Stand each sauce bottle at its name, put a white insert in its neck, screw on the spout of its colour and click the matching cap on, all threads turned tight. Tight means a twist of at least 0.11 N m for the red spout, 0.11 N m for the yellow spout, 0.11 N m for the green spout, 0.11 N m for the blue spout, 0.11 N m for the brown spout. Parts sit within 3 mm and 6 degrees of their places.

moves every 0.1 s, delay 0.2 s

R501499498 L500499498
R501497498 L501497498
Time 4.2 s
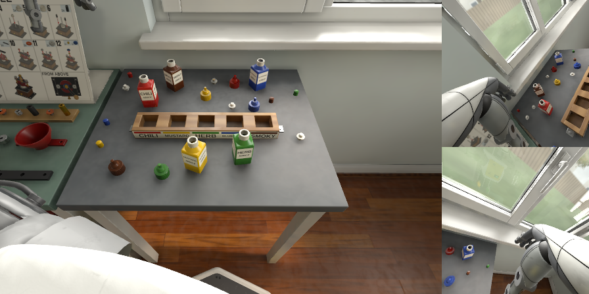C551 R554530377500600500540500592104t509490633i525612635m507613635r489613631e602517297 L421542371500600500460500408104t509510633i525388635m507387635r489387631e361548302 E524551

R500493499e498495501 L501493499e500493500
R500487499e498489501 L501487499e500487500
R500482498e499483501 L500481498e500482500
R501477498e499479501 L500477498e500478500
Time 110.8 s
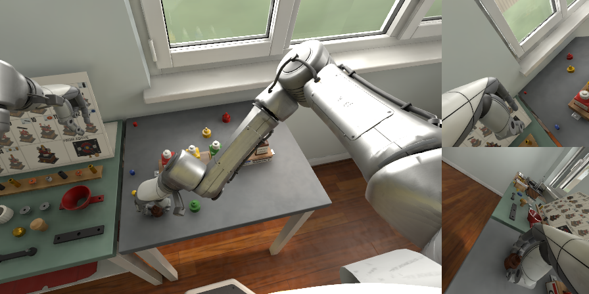C551 R451657316500600500400500503028t515529634i525573635m507572635r489544564e545561347 L410600350500600500502500400013t515470634i516429635m507453580r489456571e359508263 E487551

R521470513500468500500t501517496m500491497r500501498
R529475518500456500500t501518495i499491498r500501498
R533481522500451500500t501520494i499490497m500490496r500502499
R535486523499449500500t501520494
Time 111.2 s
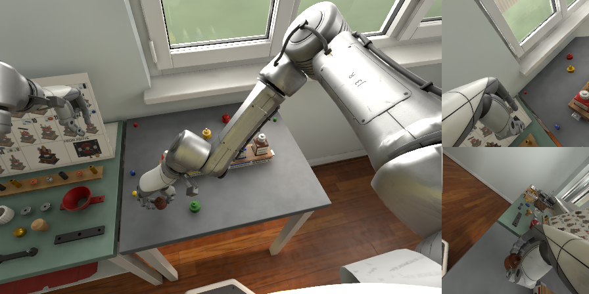C551 R458647321500600501406500465027t515529634i525573635m506572635r489545561e545540349 L410600350500600500502500400013t515470634i516429635m507453580r489456571e359509263 E487551

R534488522499449499500t501520494
R534488522500448499500t501520494e480489495
R534488521500448499500t501520494i499491498e493508500
R536489522500449498500t501520494e504522504
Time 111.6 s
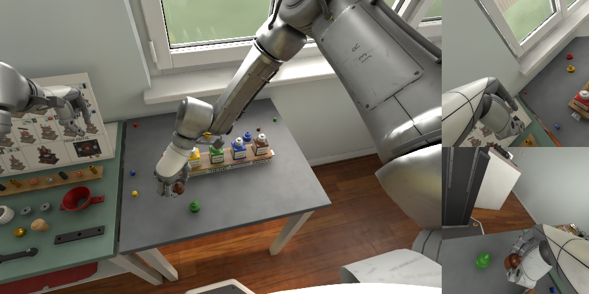C551 R471642330498600500452499412027t515529634i526572635m506572635r489547560e538527346 L410600350500600500502500400013t515470634i516429635m507453580r489456571e359509263 E487551

R537490523500449498500t501520494e501520503
R536490523501449498500t501520494e492510500
R534489522501449498500t501520494e490504499
R533489522501449498500t501520494e488494497
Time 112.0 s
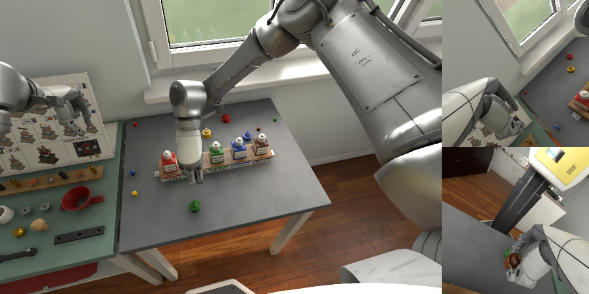C551 R485637339498600500521500402027t515529634i526573635m506572635r489547560e539531347 L410600350500600500502500400013t515470634i516429635m507453580r489456571e359509263 E487551

R534489522501449498500t501520494
R534489521501448498500t501520494
R535488521500448499500t501520494
R534489521500449499500t501520494e510483498
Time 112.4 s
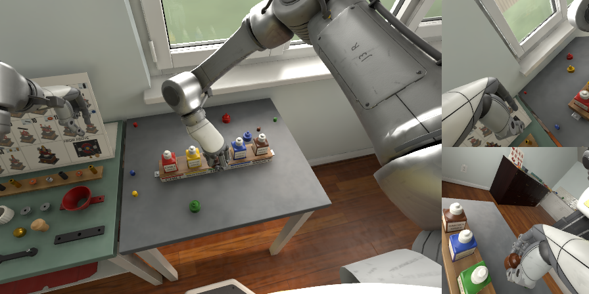C551 R499633348499600500580501440027t515529634i526573635m506572635r489547560e537526346 L410600350500600500502500400013t515470634i516429635m507453580r489456571e359509263 E487551

R534489521501449499500t501520494e516481498
R534489522501449499500t500520494e518476496
R534488522501449499500t500520494e524474495
R534488521501448499500t500520494i498490497e538480496
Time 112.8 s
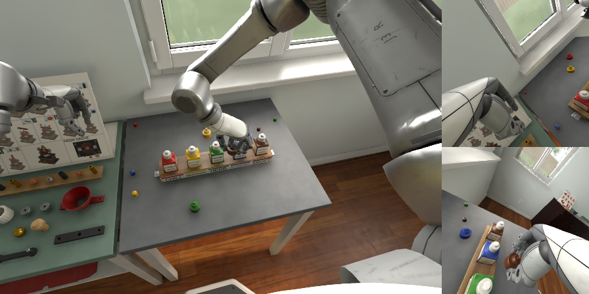C551 R512629357499600500600501507027t515529634i526573635m506572635r489547560e543516344 L410600350500600500502500400013t515470634i516429635m507453580r489456571e359509263 E487551

R534488521501448499500t500520494e547481495
R535490521501449500500t500520494e560487493
R534491521500449500500t500520494e573494489
R530498518501456500500t500520494e566502488
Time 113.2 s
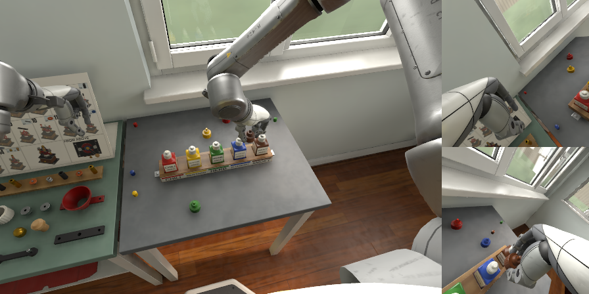C551 R525625366500600500570501571027t515529634i525573635m506572635r489547560e562508342 L410600350500600500502500400013t515470634i516429635m507453580r489456571e359509263 E487551

R521510512501469500500t500520494e542509493
R512515506501483500500t500520494
R504510502t500520494
Rt500520494
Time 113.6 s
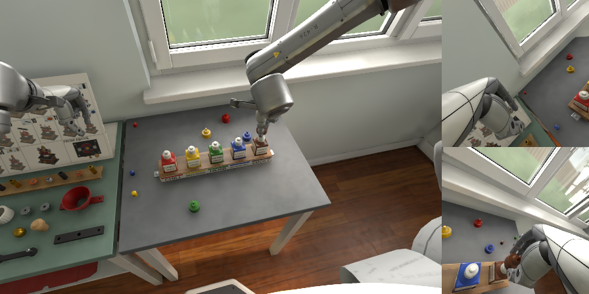C551 R534627372500600499531501595027t515529634i525573635m506572635r489547560e580510339 L410600350500600500502500400013t515470634i516429635m507453580r489456571e358509263 E487551

Rt500520494
Rt500520494
R501502498t500520494
R501506498t500520494
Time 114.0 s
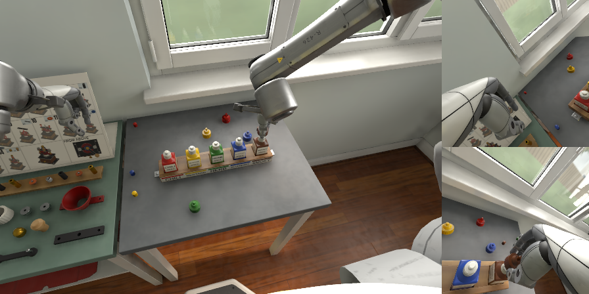C551 R534627372500600500530500596027t515529634i525573635m506572635r489547560e581510339 L410600350500600500502500400013t515470634i516429635m507453580r489456571e359509263 E487551

R500509499t500520494
R500511499t500520494
R500511499t500520494
R501510498t499520494
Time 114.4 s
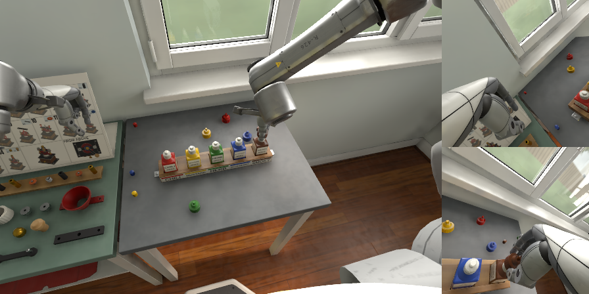C551 R534631372500600500530500596027t515529634i525573635m506572635r489547560e580513340 L410600350500600500502500400013t515470634i516429635m507453580r489456571e359509263 E487551

R501507499500512500500t499520494
R500503500500535500500t499520494
R499501500500552500500t499520494i499491498e472518512
R499502499500559500500t499520494
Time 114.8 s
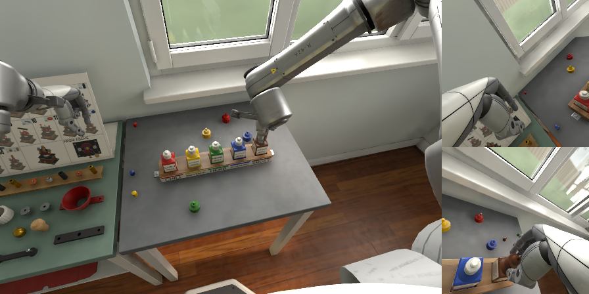C551 R534634372500600500549500587027t515529634i525572635m506571635r489547560e576517343 L410600350500600500502500400013t515470634i516429635m507453580r489456571e359509263 E487551

R499502499500561500500t499520494
R499501500500561500500t499520495
R499501500499560500500t499519494
R500502500499560501500t499519494e495527505
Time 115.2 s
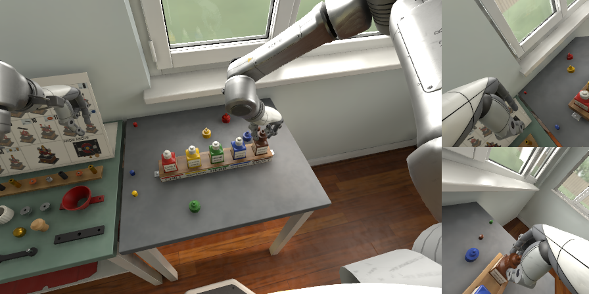C551 R534634372500600501598500522027t515529634i526573635m506572635r489547560e568526346 L410600350500600500502500400013t515470634i516429635m507453580r489456571e359509263 E487551

R500502500500560501500t499519494
R500502500500560501500t499519494
R500501500500561501500t499519494
R501502501500561501500t499519494i498490497
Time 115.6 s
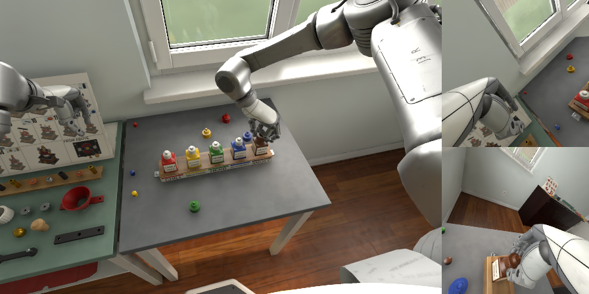C551 R534634372500600500582500442027t515530634i526573635m506572635r489547560e569536348 L410600350500600500502500400013t515470634i516429635m507453580r489456571e359509263 E487551

R501502501500561501500t499519494
R501501501500560501500t498519495 L501499499
R501501500500560501500t498518495m500489496e537510490
R501501500501560501500t498518495
